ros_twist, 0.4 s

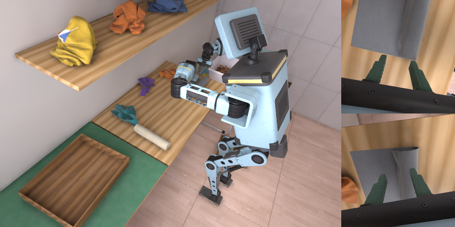R 505 -312 103, 0 0 -100, -98 -19 0, 47. L 494 -100 102, 2 -32 -95, -100 -6 0, 47. Base. Camera -97 1198 1149, 35 -63 -69, -82 -57 10

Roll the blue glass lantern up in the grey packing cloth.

right_twist: {linear: {x: -0.017, y: 0.017, z: 0.034}, angular: {x: 0.00, y: -0.01, z: 0.31}}
right_gripper: {position: 0.050}
left_twist: {linear: {x: -0.009, y: 0.069, z: 0.040}, angular: {x: -0.32, y: -0.02, z: 0.00}}
left_gripper: {position: 0.050}
cmd_vel: {linear: {x: 0.000, y: 0.000}, angular: {z: 0.000}}
